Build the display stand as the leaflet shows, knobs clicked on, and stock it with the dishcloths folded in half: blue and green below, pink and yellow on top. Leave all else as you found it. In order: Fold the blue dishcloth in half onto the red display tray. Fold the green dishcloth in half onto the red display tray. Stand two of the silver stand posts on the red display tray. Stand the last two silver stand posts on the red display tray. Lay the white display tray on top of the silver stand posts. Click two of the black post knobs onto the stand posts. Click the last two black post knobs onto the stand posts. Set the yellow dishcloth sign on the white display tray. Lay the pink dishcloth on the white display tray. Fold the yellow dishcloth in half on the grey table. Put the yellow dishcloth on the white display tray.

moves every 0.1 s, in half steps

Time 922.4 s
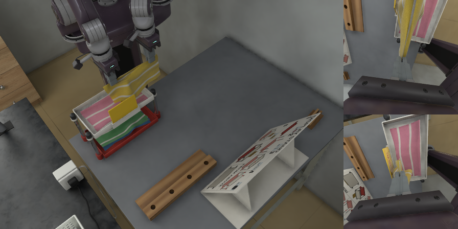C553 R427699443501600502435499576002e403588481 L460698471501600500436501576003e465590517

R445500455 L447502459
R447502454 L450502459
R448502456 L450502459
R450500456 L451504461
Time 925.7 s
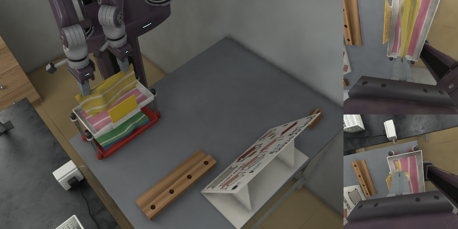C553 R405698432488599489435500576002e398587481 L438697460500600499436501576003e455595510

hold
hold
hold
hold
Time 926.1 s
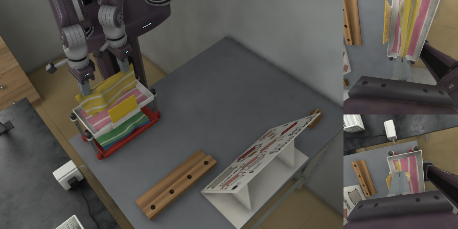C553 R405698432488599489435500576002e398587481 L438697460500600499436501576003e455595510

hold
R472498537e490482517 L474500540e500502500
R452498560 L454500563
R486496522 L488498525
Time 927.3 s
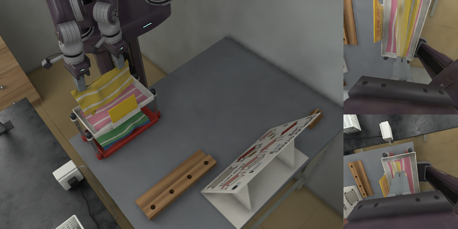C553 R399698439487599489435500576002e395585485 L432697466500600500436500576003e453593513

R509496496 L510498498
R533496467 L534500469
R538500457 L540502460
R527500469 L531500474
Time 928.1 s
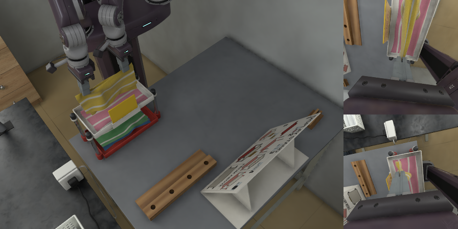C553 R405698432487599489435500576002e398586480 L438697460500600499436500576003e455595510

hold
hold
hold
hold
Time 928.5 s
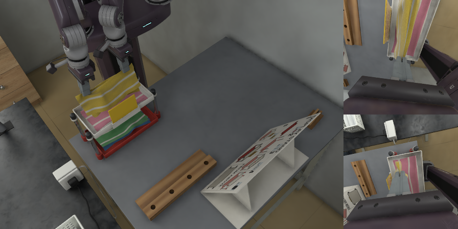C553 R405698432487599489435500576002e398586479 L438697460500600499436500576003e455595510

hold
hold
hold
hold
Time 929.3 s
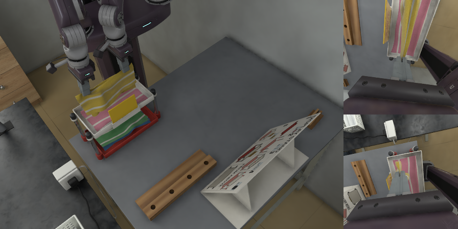C553 R405698432487599489435500576002e398586479 L438697460500600499436500576003e455595510

hold
hold
hold
hold
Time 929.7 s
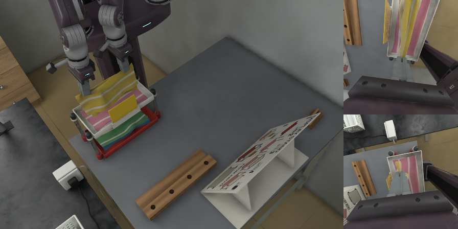C553 R405698432487599489435500576002e398586479 L438697460500600499436500576003e455595510

hold
hold
hold
hold
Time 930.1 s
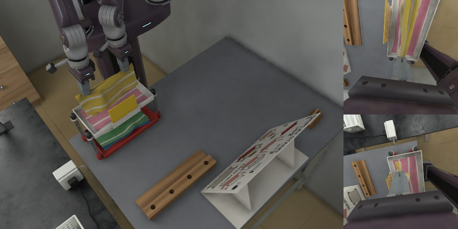C553 R405698432487599489435500576002e398586479 L438697460500600499436500576003e455595510

hold
hold
hold
hold
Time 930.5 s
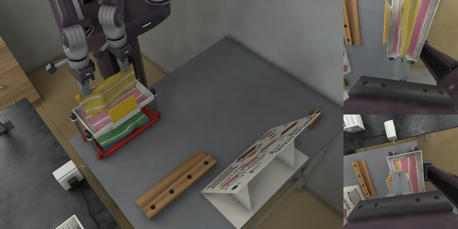C553 R405698432487599489435500576002e398586479 L438697460500600499436500576003e455595510

hold
hold
hold
hold
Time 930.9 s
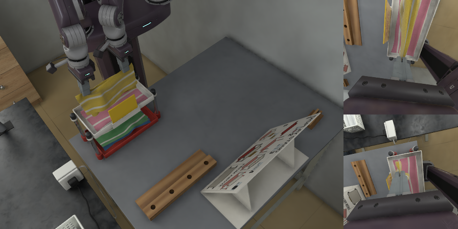C553 R405698432487599489435500576002e398586479 L438697460500600499436500576003e455595510

hold
hold
hold
hold
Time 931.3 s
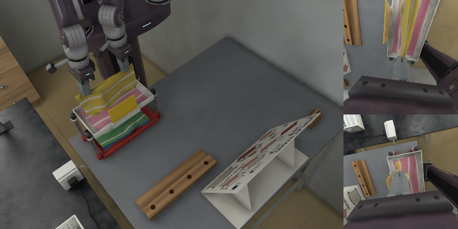C553 R405698432487599489435500576002e398586479 L438697460500600499436500576003e455595510

hold
hold
hold
R509506484 L511510488
R516516467 L516520470
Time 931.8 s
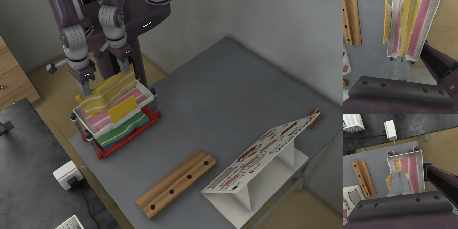C553 R405699431487599489435500576002e399587478 L438698459500600499436500576003e455596509

R517522461 L518524463
R515522465 L517524469
R511522478 L512524482
R508522490 L507524493
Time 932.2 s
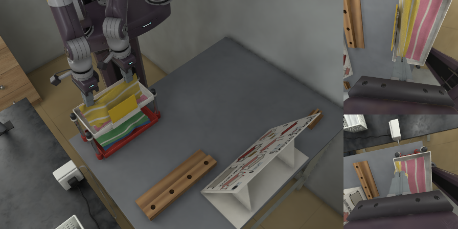C553 R408704423487599490435499576002e402591470 L441703451500600500436500576003e455601502

R502522499 L506524501
R499522503 L503526505
R501524504 L500526507
R499526506 L500528510
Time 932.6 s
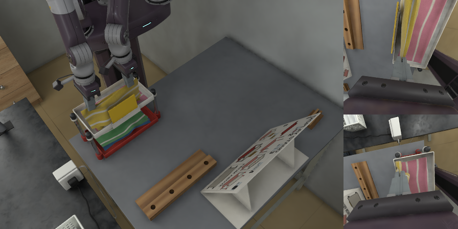C553 R408709423487599489435500576002e403594466 L441708451500600500436500576003e455604500

R496524512 L499526516
R495522518 L498524521
R493520525 L494522531
R491520528 L492522535
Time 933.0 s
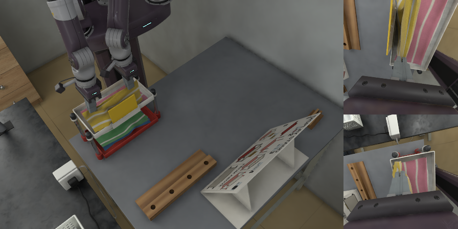C553 R407715426487599489435500576002e403596465 L440714454500600500436500576003e454605499

R489522530 L491522533
R488522528 L492524530
R488522528 L490524531
R488520528500502500500 L488522532
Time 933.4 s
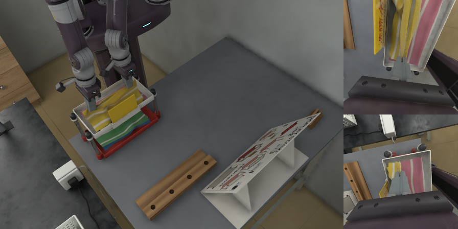C553 R404720432488599489435500576002e403599465 L437718459500600499436500576003e451607500

R485520527 L489524534
R483522529502500499500 L487526534
R483526531502500496500 L485528535
R483528531504500495500 L483530536
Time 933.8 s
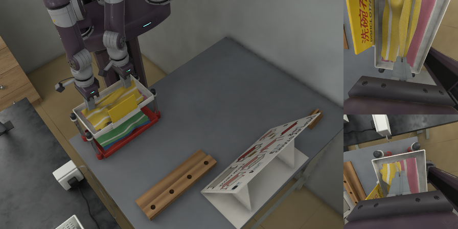C553 R401725437489599491435500576002e401602465 L434724465500600499436500576003e448609500

R481528528504500495500 L483530536
R481528528505500494500 L484528533
R483522524505500494500 L487524531
R485518520505502494500 L489520527
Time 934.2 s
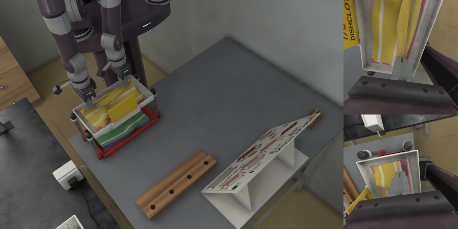C553 R397731443495600496435500576002e398605462 L430730470500600499436500576003e444611500

R488512518507502493500 L490518524
R490510514506500491500 L492514520
R494506509 L497508514
hold
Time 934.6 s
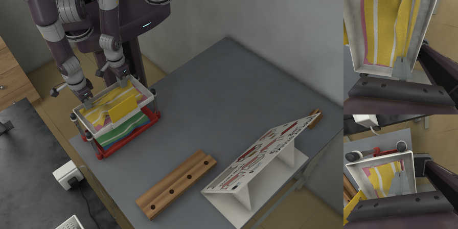C553 R395734446500600500435500576002e394607456 L427732473500600499436500577003e442613501

R501496502
hold
hold
hold
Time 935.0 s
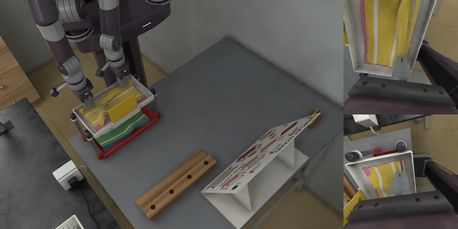C553 R395734446500600500435500576002e394607456 L427733473499600499436500576003e442613501

hold
hold
hold
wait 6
R514472485 L516474491
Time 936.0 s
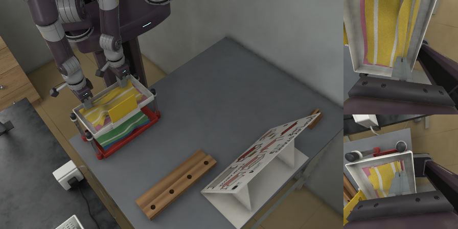C553 R395734446500600500435500576002e394607456 L427733473499600499436500577003e442613501

R527446472 L527448476
R534434464e522442500 L535436466
R537434462 L537434465
R542422462501500497500 L534432469
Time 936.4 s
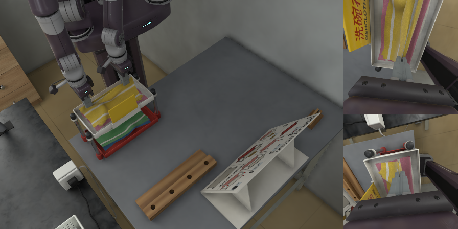C553 R399723439499600499435499576002e398596456 L433720466499600499436500576003e449606502

R540420470 L533430474
R532422483 L532424483
R535420491 L534422493
R539430504 L538432505
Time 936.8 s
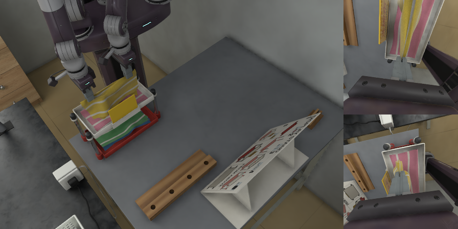C553 R407706434500600499435500576002e399587468 L440705461499600499436500577003e455597507

R542446515 L542446515
R546468524 L543468524
R549486532 L547486533
R554496543502500499500 L554496543
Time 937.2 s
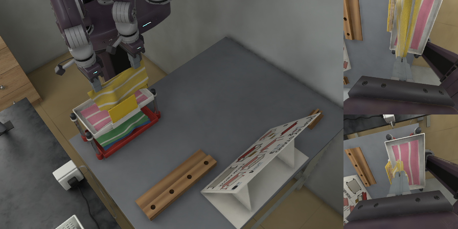C553 R416699438499600499435500576002e401583475 L449697465499600499436500576003e460592514

R561498550 L560496548
R568498555 L568498555
R570496559 L570498559
R571496560 L573496559
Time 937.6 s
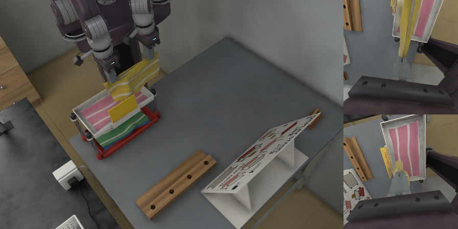C553 R430698448499600499435500576002e407583480 L462697476499600499436500576003e467588521

R571498560 L573496559
R571500558 L571498558
R569500554 L570500552
R570500552 L570500549
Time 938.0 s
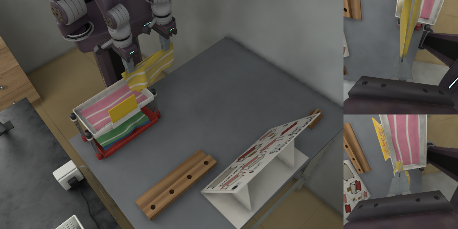C553 R445698459499600499435500576002e413583485 L478697487499600499436500577003e473585529

R569502550 L570502549
R570504549 L572504548
R570506549 L572506548
R570508549 L571510546
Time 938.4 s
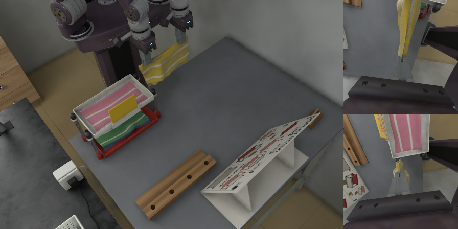C553 R460700469499600499435500576002e422586488 L493698497499600499436500577003e478584534

R566512547 L567512544
R559514539 L561514538
R553514534 L556514535
R548518530 L551516528
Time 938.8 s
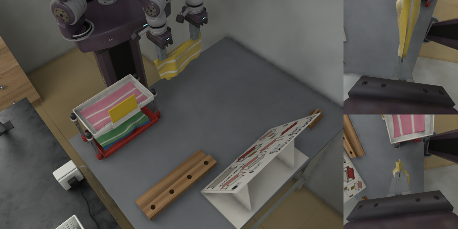C553 R474702477500600499435500576002e431590490 L506701505498600499436499577003e484585535

R543522526 L548520523
R542528519 L546528517
R545532515 L545532513
R547538509 L549538507
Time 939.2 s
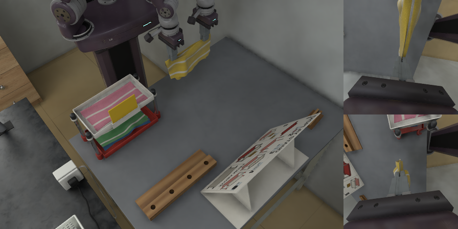C553 R484708481500600500435500576002e440596491 L516707508499600500436499577003e493589532

R548544506e526524502 L549544505e557530473
R547552501e547552494 L549550500
R547556497e550558492 L547554494
R545562491e549564490 L546558490
